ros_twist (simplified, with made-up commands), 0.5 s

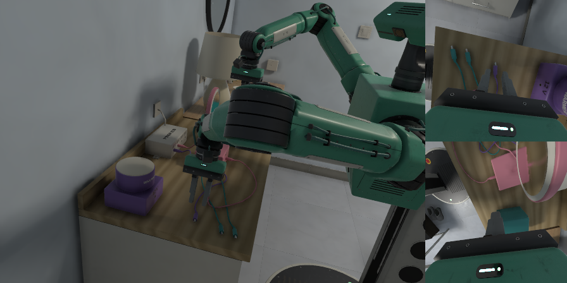R 515 -191 252, 0 0 -100, 100 -10 0, 0. L 533 238 64, 1 30 -95, 100 5 2, 27. Base. Camera 349 959 588, 20 -89 -41, -96 -27 12

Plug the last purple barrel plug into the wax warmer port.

right_twist: {linear: {x: 0.000, y: 0.000, z: 0.000}, angular: {x: 0.00, y: 0.00, z: 0.00}}
right_gripper: {position: 0.000}
left_twist: {linear: {x: -0.001, y: 0.000, z: -0.009}, angular: {x: 0.00, y: 0.03, z: 0.04}}
left_gripper: {position: 0.027}
cmd_vel: {linear: {x: 0.000, y: 0.000}, angular: {z: 0.000}}
